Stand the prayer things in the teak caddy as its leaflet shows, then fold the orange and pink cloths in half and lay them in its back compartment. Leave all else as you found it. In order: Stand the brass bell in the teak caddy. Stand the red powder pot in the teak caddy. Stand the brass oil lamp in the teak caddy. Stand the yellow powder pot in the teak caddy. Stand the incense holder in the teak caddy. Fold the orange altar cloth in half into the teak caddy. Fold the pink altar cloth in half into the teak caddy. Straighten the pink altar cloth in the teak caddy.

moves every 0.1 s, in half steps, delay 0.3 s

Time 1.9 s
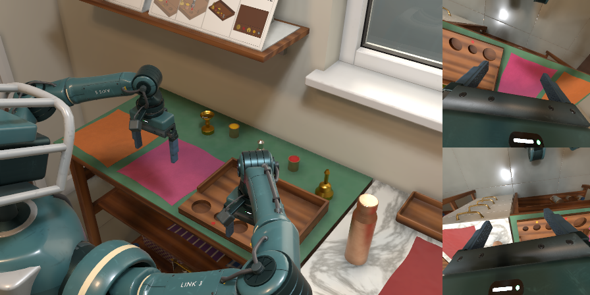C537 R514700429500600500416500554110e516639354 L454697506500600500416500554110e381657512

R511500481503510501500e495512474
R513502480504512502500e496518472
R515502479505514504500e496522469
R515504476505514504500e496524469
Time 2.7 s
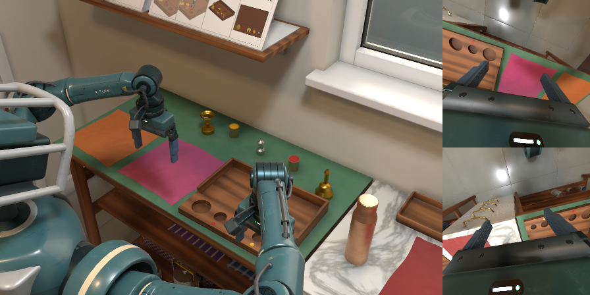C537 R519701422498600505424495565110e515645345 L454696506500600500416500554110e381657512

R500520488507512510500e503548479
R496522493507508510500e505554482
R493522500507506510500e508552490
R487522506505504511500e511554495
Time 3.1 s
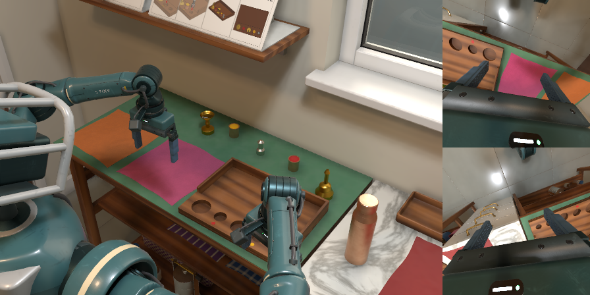C537 R520703418492599510432488572110e514653338 L454697506500600500416500554110e381657512

R482522512505502511500e514556503
R479522519505500511500e516550513
R476520525504496509500e519546519
R474518529503494508500e520542527
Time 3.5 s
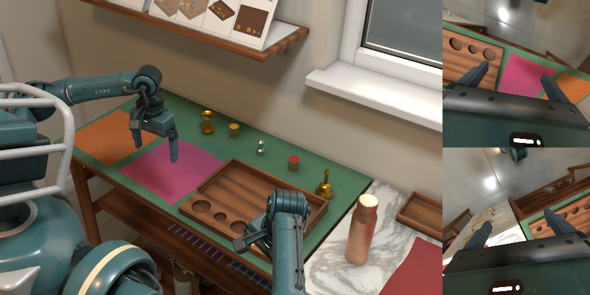C537 R519708418485598515437479574110e516664336 L454696505500600500416500554110e381657512

R472514530502492506500e522540534
R471510533499490503500e522532541 Le499500498
R471506533498488501500e525522546
R469502537498486497500e525514550
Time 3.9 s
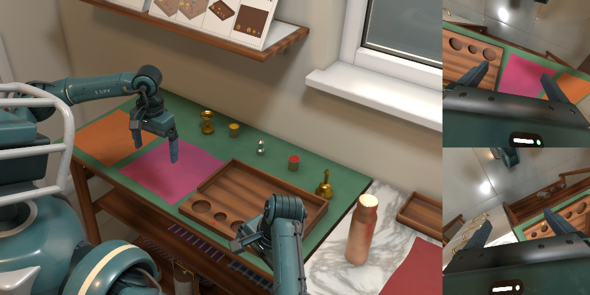C537 R514712423478596518437472572110e519674340 L454697506500600500416500554110e381657512

R471500536497484495500e524508551
R475500531496486493500e520498549
R477496527495488492500e519490547
R480494525495488489500e515486545
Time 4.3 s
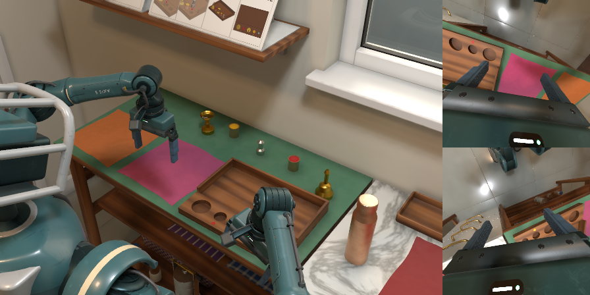C537 R508714429476596515431472567110e524680349 L454697506500600500416500554110e381657512

R484494520495488489500e512482540 Le500502500
R488494518495490489500e507478536
R491492515494492487500e507476536
R493492512496492486500e504472531
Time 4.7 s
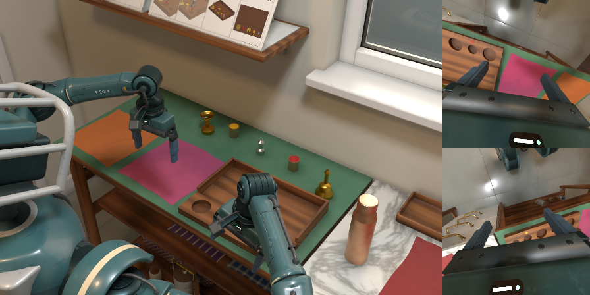C537 R503713435481598509424479561110e528678359 L454697506500600500416500554110e381657512

R497492509496494486500e503476527
R498492508497496488500e501476523
R499492506495496489500e501480521
R501494504496496491500e500478514
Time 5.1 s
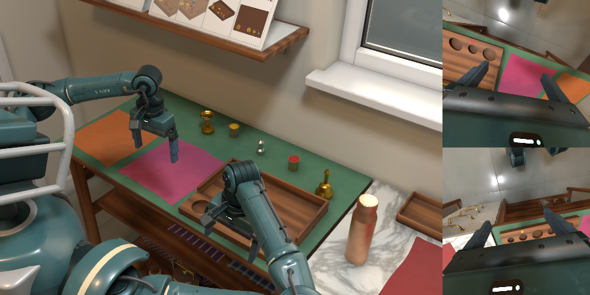C537 R501712438489599504418489557110e529673366 L454697506500600500416500554110e381657512

R502494503497498492500
R501496502498500494500
hold
hold
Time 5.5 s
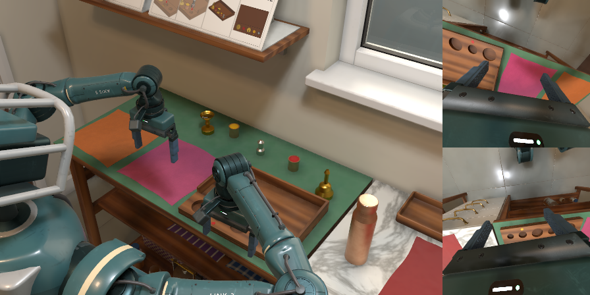C537 R501710440498600501416497554110e529669371 L454697506500600500416500554110e381657512

hold
B501502500
B503505499
B505509498
